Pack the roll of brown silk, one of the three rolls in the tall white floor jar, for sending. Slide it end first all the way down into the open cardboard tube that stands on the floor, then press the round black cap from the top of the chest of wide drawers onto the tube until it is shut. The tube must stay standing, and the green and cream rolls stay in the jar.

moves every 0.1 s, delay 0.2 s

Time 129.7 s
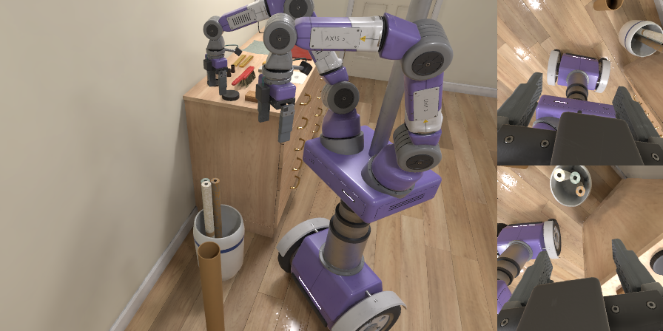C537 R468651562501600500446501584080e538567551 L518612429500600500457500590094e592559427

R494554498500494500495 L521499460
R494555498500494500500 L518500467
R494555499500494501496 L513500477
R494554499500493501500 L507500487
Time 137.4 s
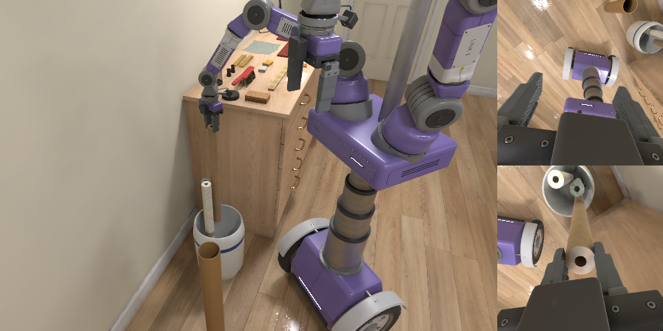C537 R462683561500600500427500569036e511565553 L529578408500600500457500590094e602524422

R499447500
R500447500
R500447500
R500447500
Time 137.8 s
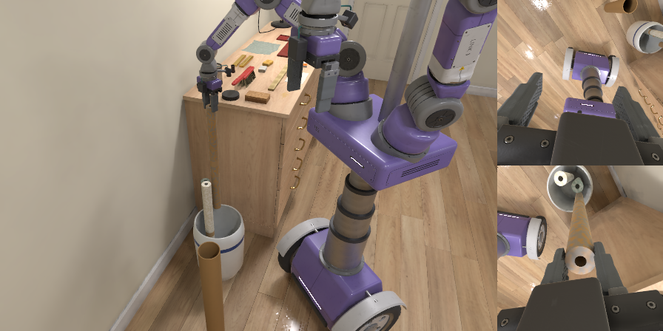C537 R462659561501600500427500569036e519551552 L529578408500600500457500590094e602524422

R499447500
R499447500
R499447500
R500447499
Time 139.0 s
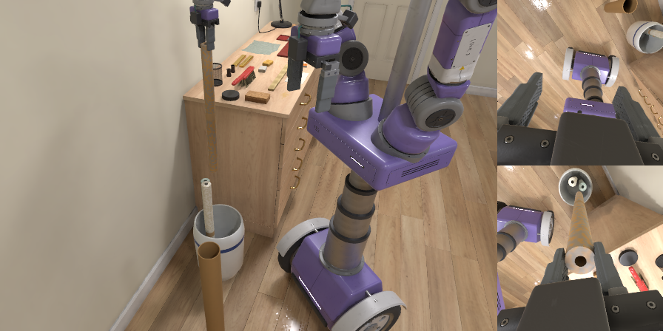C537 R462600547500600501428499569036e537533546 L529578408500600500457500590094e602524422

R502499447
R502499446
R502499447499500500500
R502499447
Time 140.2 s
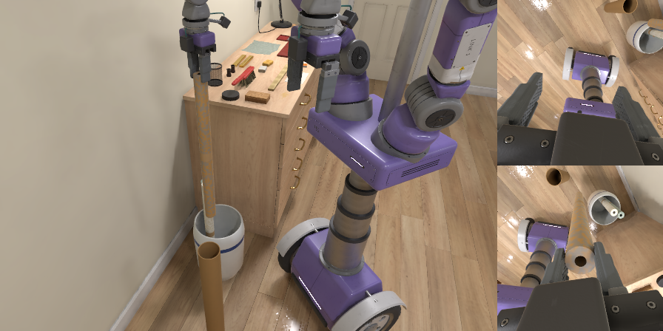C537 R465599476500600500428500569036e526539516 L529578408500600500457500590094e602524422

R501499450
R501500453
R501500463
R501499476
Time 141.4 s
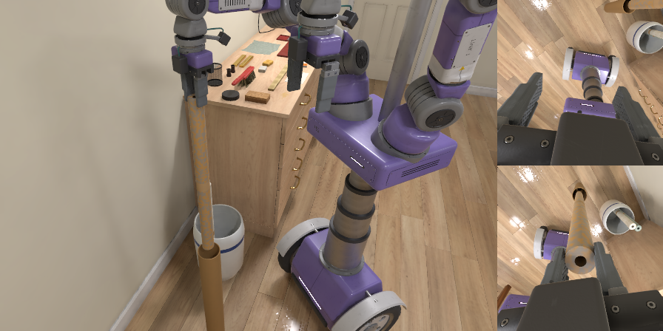C537 R466599445500600500427500569036e522554493 L529579408500600500457500590094e602525422

R500521500e500520500 L500522500e500520500
R500526501e500520501 L500526500e500521500
R500524501e500520501 L500525500e500521500
R501521500e500521500 L500521500e500521500
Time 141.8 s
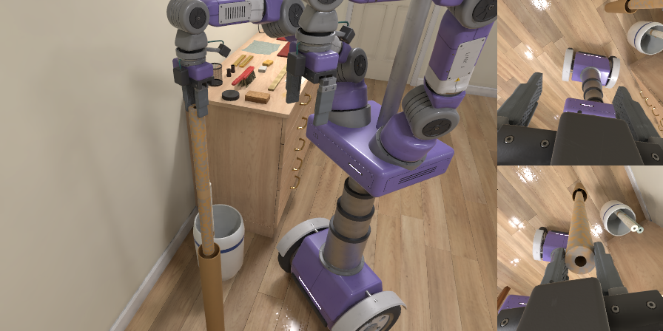C537 R466609445500600500427500569036e522562493 L528588408500600500457500590094e602533422

R501521500e500521500 L500521500e500521500
R500521500e500522500 L500521500e500521500
R500520500e499522499 L500522500e500521499
R500519500e500521499 L500520500e500521499
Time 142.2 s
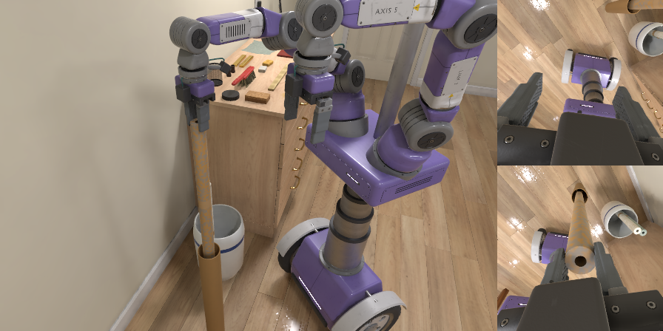C537 R466619445500600500427500569036e522571493 L528598408500600500457500590094e602542422

R500519500e500521499 L501519500e500520500
R500519500e500521500 L501520500e500520500
R501520500e500520500 L500521500e500520500
R500517500e500521499 L500518500e500520500
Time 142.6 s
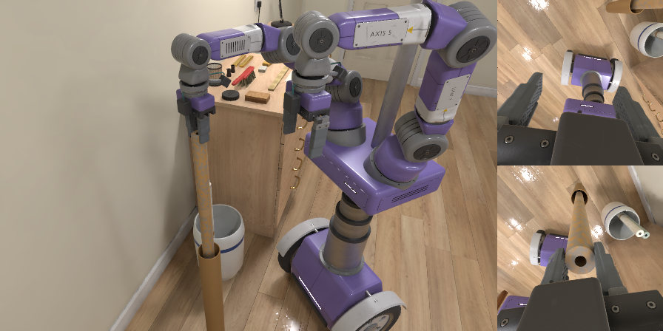C537 R466628445500600500427500569036e522581493 L529607408500600500457500590094e602551422

R500511500e500521497 L500512500e500519501
R500505500e500512499
hold
L500500501
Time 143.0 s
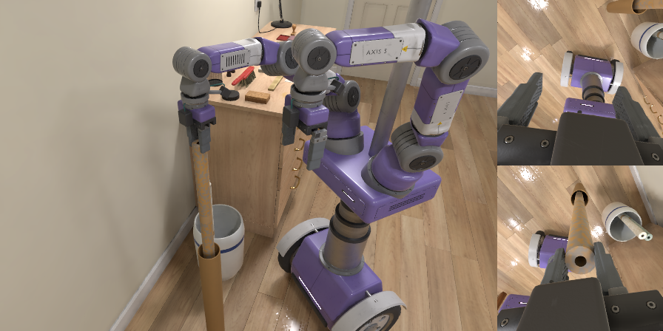C537 R466633444500600500427500569036e522589493 L528612408500600500457500590094e602559422

hold
hold
R501510500
R501522500
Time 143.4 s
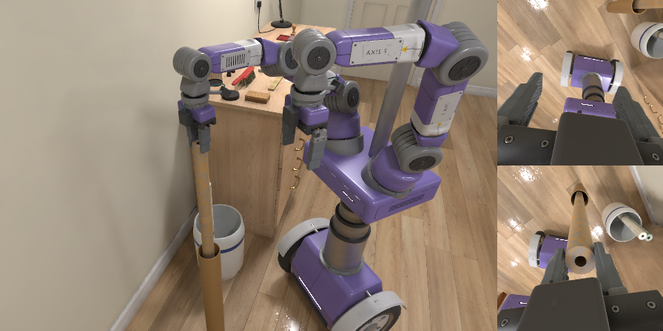C537 R466633445500600500427500569036e522588493 L528612408500600500457500590094e602559422

R500535501
R500545501
R500550501
R501552501
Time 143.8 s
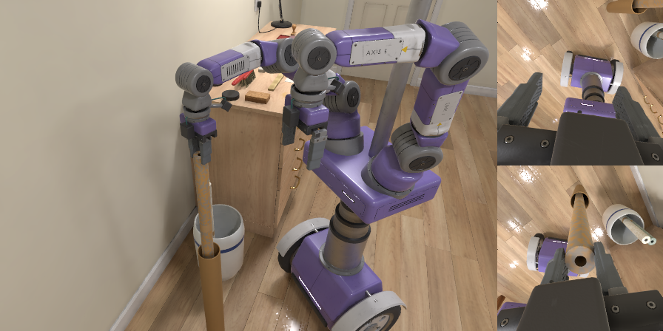C537 R466648444499600499427500569036e521587496 L528612408500600500457500590094e602559422

R501553500
R501553500
R501552500
R501552500
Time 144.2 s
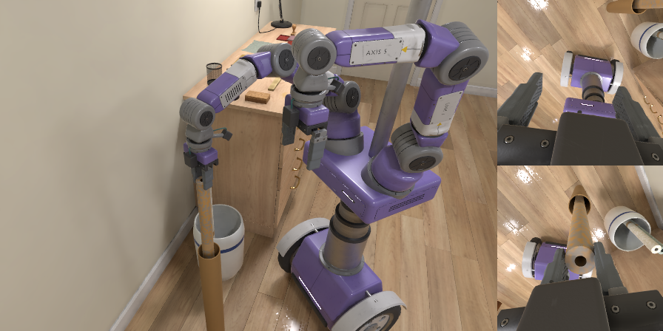C537 R466672445499600499428500569036e518592495 L528612408500600500457500590094e602559422

R501553501
R500553501
R500553501
R500552500
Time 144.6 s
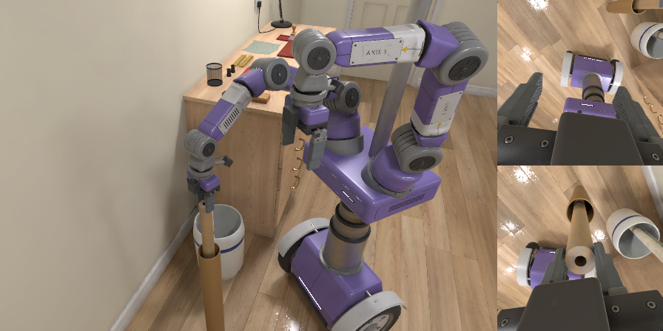C537 R466696445500600500427500569036e514602492 L528612408500600500457500590094e602559422

R501552500
R501552500
R501551500
R500547500
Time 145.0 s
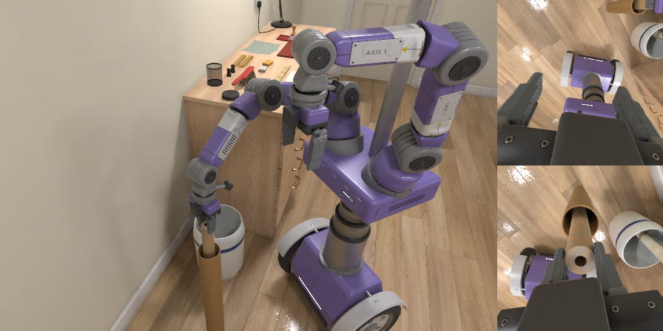C537 R466719445500600500427500569036e510618488 L528612408500600500457500590094e602559422

R500536501
R500523500
R500511500
hold
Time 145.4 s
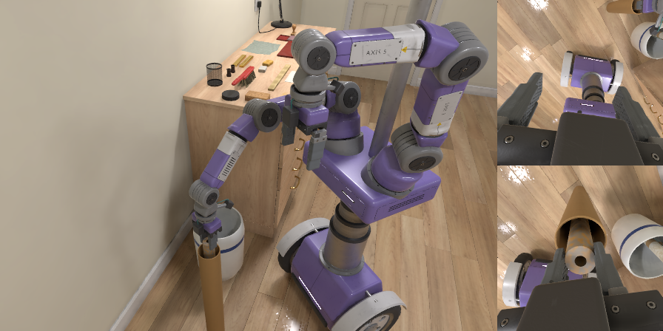C537 R466736445500600500427500569036e510632486 L528612408500600500457500590094e602559422

hold
hold
R500506500
R500514500
R501518500
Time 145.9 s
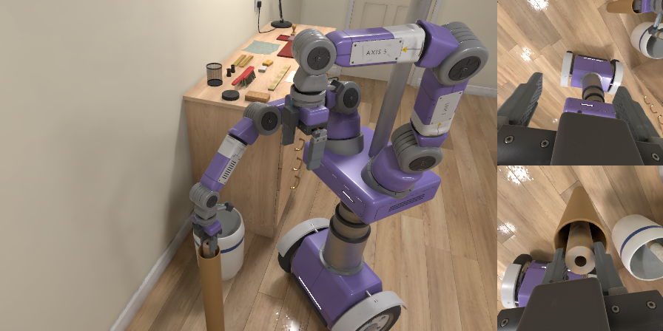C537 R466737445500600500427500569036e510634486 L528612408500600500457500590094e602559422

R500517500
R500516500
R500515500500500500514
R500509500500500500506
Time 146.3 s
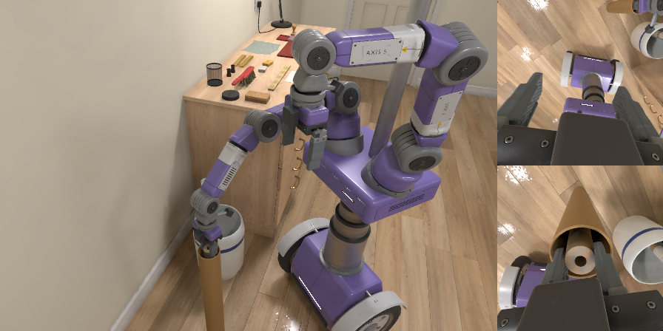C537 R467745445500600500427500569036e511642485 L528613408500600500457500590094e602559422

hold
hold
hold
hold
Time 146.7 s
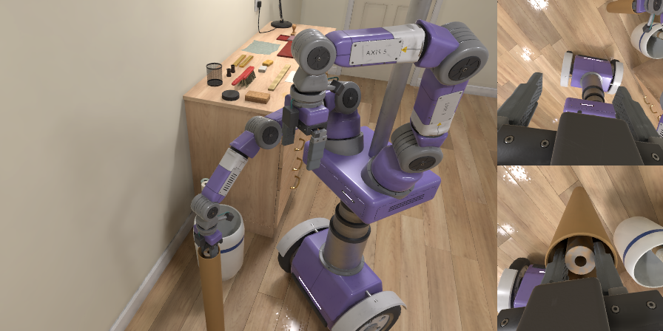C537 R466748445500600500427500569042e511645485 L528612408500600500457500590094e602559422

hold
hold
hold
hold
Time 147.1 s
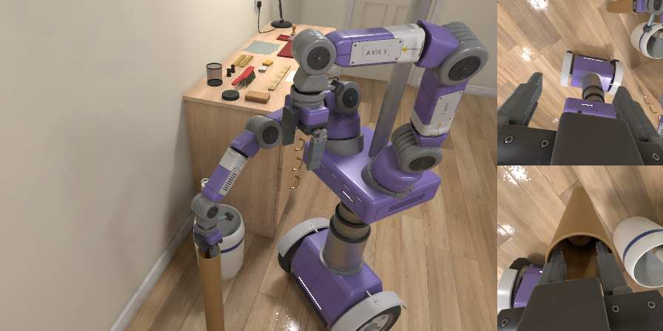C537 R467748445500600500427500569042e511644485 L528613408500600500457500590094e602559422

hold
hold
hold
hold
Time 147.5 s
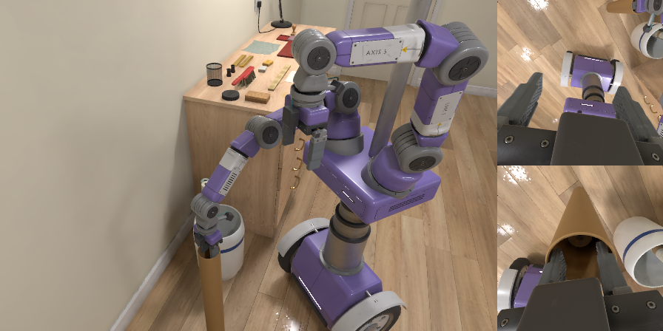C537 R467748445500600500427500569042e511644485 L528613408500600500457500590094e602559422

R500490500
R500478500
R500464503
R501456509500500500503
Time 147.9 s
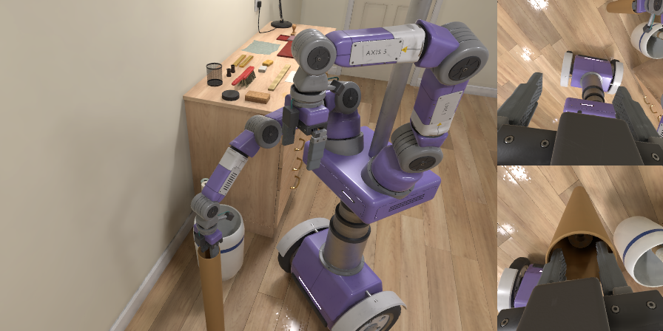C537 R466745445500600500427500569042e511639485 L528613408500600500457500590094e602559422

R501453519
R502457530501500499507
R502463539501499499500
R503468544500499499505
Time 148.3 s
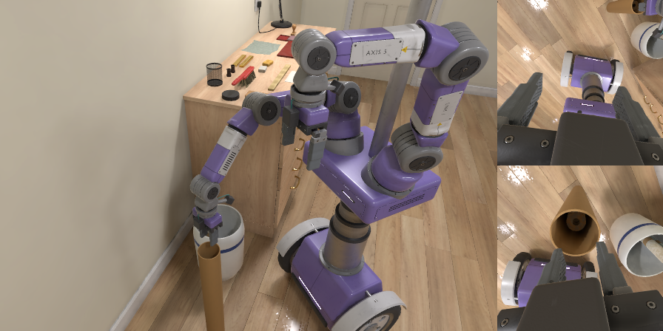C537 R467726451499600500427500569048e509616492 L529613408500600500457500590094e602559422

R503472547500499500500
R503474548500499500504
R503475549501499499500
R503475549501499499504
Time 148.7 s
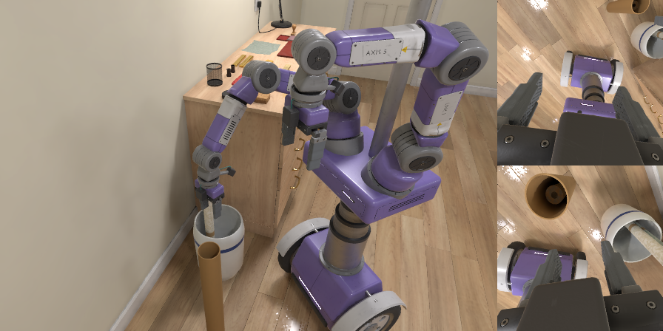C537 R468712470499600500426500568058e509599506 L529613408500600500457500590094e602559422

R503475548
R503475548500499500504
R503475548
R503476548500499499504
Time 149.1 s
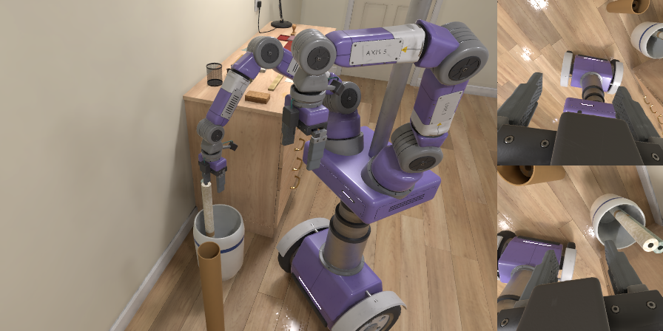C537 R469701492500600500425500567066e514587522 L528613408500600500457500590094e602559422

R503476548
R504475548500499500504
R504475548
R503475548501499500504
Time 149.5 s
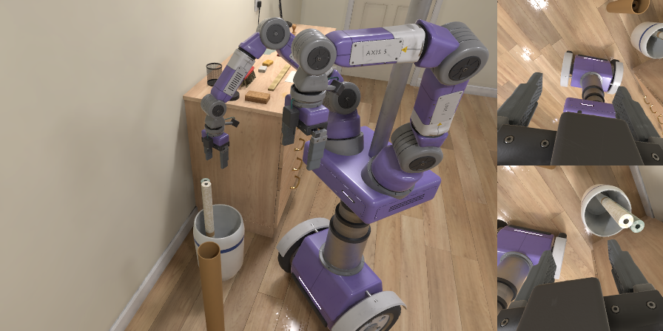C537 R471690513500600500425500566074e521578537 L528613408500600500457500590094e602559422

R502475548
R503475548500500499504
R503476549500499499500
R503476549500499500504
